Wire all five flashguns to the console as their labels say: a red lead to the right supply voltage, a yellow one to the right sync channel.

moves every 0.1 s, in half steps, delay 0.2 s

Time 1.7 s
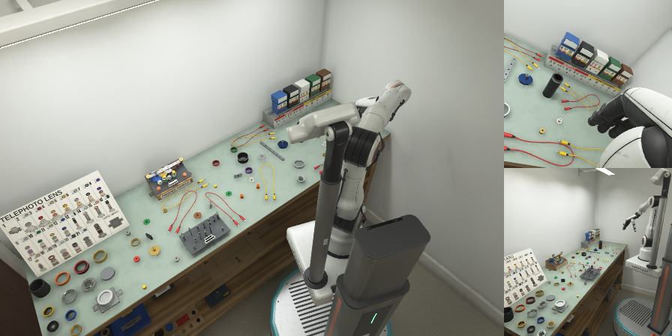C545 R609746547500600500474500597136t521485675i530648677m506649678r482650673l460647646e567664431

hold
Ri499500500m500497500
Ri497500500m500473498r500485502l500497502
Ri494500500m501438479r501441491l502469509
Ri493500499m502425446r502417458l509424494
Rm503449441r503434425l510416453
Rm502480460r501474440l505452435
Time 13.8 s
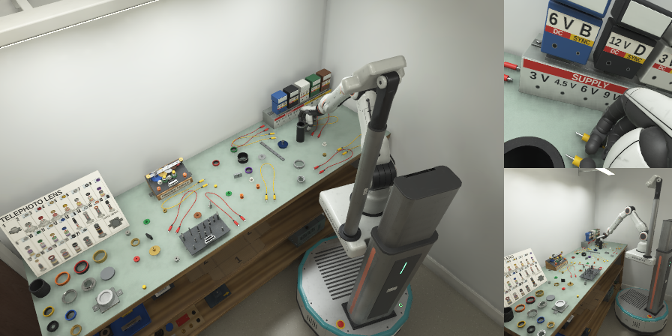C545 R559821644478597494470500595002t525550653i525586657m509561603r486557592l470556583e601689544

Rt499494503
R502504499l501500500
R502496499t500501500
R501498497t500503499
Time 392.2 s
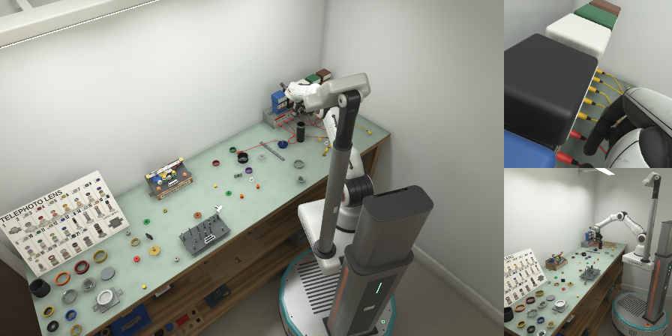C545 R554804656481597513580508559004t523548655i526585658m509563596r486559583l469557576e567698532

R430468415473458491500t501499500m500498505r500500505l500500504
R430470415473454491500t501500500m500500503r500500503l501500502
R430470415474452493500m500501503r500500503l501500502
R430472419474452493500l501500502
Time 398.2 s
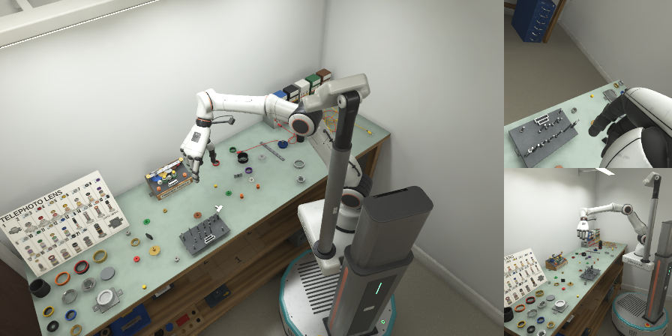C545 R435755506500600500453500412067t521506676i521626678m509562605r486557593l469555584e538682489

Rt500511500i500488500
Rt500510500i500488500
Rt500509500i500488500
Rt500509500i500488500
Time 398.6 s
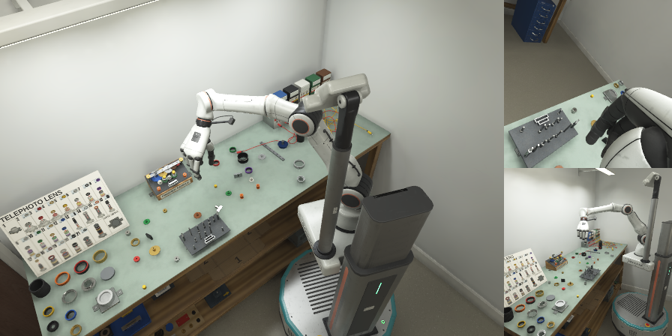C545 R435755506500600500453500412042t521522676i521609678m509562605r486557593l469555584e538682489

Rt500510500i500489500
Rt500510500i500495500
Rt500510500i500496500
Rt501507499i501490498m500500499r500500499l501500499
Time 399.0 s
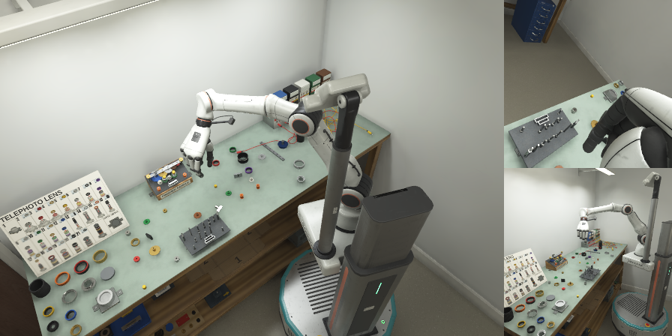C545 R435755506500600500453500412021t521535677i522594678m509562605r486557593l469555584e538682489

Rt500499500i500498500m499500500r500500501l501500500
Rt500501500i500499500r500500501
Rt501513497i501490497m500500498r500500498l500501498
Rt500501500i499502500m500500501r499500500l500500501
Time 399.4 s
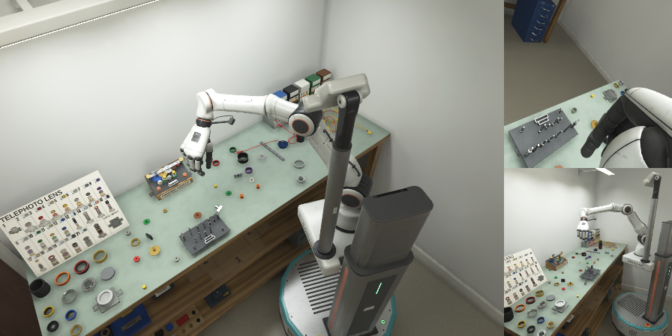C545 R435755506500600500453500412014t521540676i522589678m509562605r486557594l470555584e538682489

Rt500498501m500500501r500500501l500500501
Rt499494502
hold
hold
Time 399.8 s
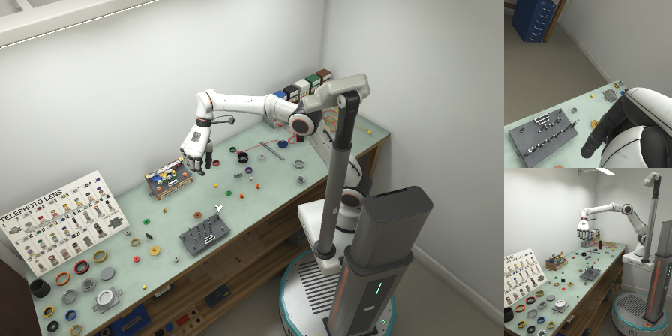C545 R435755506500600500453500412012t522543676i522589677m509562606r486557594l469555585e538682489

Ri500501501
R503500501m499499500
R503508501e498512501
R502520499e498526501
R503532498i501500500e498536501
R503540498e498540501
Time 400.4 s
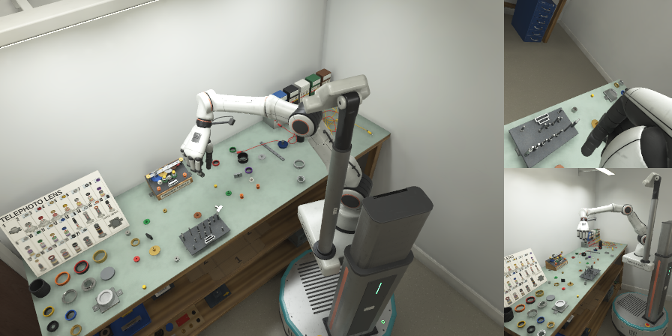C545 R435759506500600500453500412013t521541677i522591678m508562606r486557594l469555585e538685490

R503548501m499500500e498542501
R502546499e497542502
R503542498e498542501
R503540498e498542501
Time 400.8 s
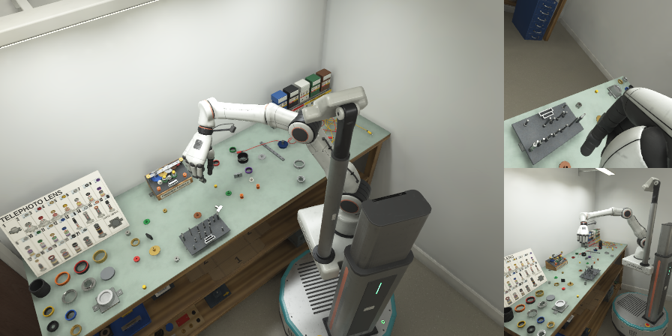C545 R435769506500600500453500412013t521541677i523590678m507562606r486557594l469555585e538693490

R503536501m499500499e498542501
R502536499i500501500e498542501
R502538499i501501500m499500500e498542501
R502538499m499500500e498542501
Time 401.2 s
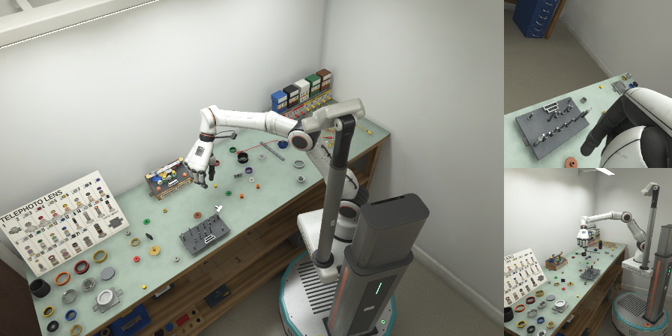C545 R435777506500600500453500412013t521541677i523590678m507562606r486557594l469555585e538702490

R503538501i501501500m498500500e498542501
R504538499i501501500e498542501
R503540498i501501500e498542501
R502538499e498542501
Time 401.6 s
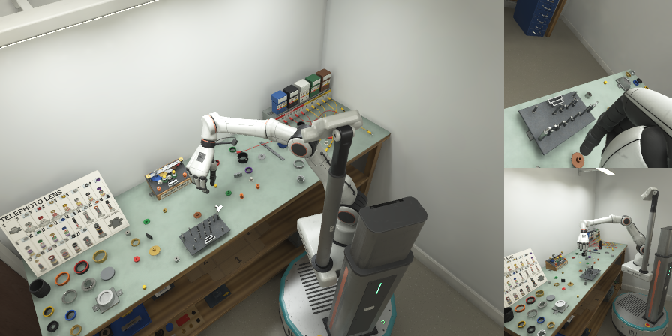C545 R435786506500600500453500412013t521541677i526590678m505562606r486557594l469555585e538711490

R502536499i501501500m499499500e498542501
R502540499e498544501
R502538499m498500499e498544501
R502538499i500501500e498544501
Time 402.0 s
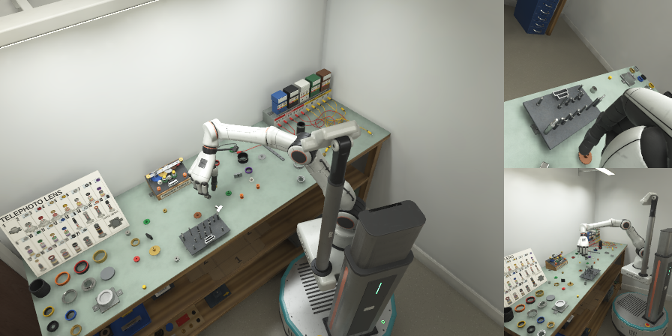C545 R435796506500600500453500412013t521541677i527590678m504562606r486557594l469555585e538721490

R504538499i500501500e498542501
R504532499i501501500e500542500
R502520499m498499500e500536500
R502510499
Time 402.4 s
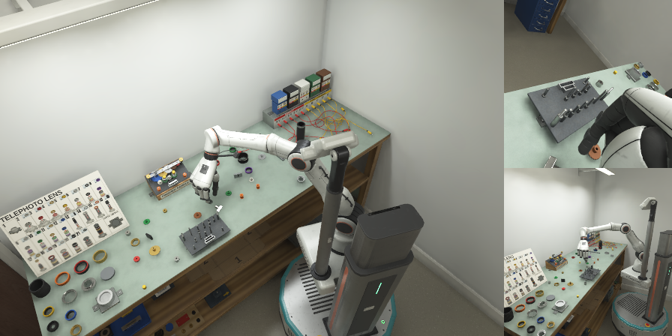C545 R435803506500600500453500412013t521541677i528590678m503562605r486557594l469555585e538730490

Ri500501500
Ri501501500m498500500
hold
Rm498500500
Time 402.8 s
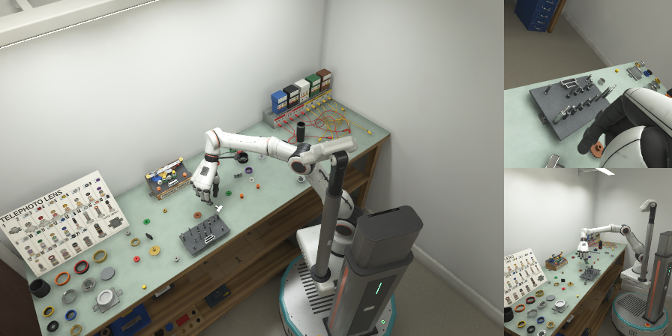C545 R435805506500600500453500412013t521541677i530590678m502562606r486557594l469555585e538732489

hold
R504506499t500501500i498502500m499500500
R511520495
R516528495499502498500t500501500
R514528493i499501500r499500500
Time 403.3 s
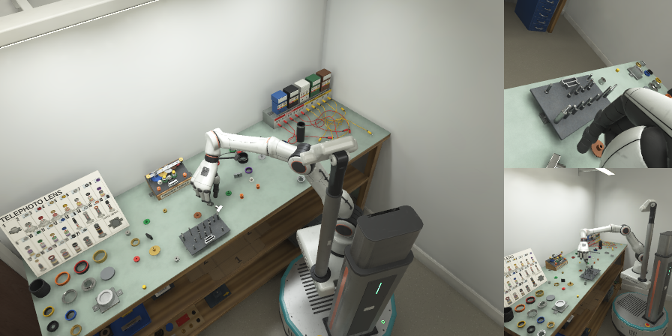C545 R436807505500600500453500412013t521542677i530591678m501562606r486557594l469556585e538731489

R511524495i499501500
R507518496i499505500l501500500
R503510498t500509498i500497499m500500498r500500498l501500499
Rt500501500i499503500m500501500r500500499l501500500
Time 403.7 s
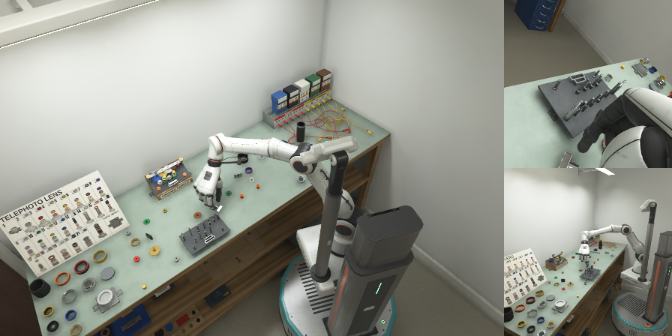C545 R438813504501600500452500412013t521542677i530593678m501561606r485557594l469556585e539731489

Rt500498500i499497500m500500501
Rt501507498i500496498m500500499r500500499l501500499
Rt502523493i502482494m500500496r500500496l501500496
Rt504534487i505471489m500499495r500500496
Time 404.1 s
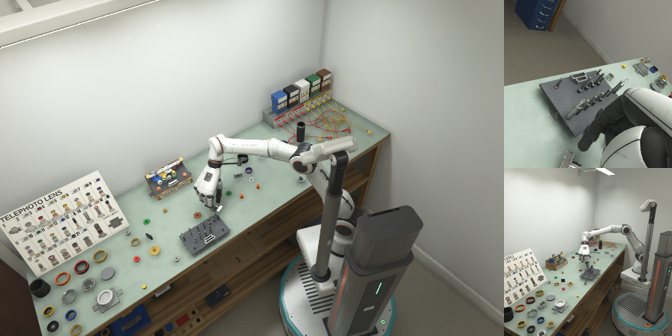C545 R438813504501600500452500412009t522546676i530592677m501561605r485557593l470556584e539731489

Rt503525489i503477491m500499495r500500496l501501496
Rt501512494i498490496m500499495r500501496l501501496
Rt501499501i494504502m500500495r500501496
Rt499469510i491527508m499501507r500500506l500499506
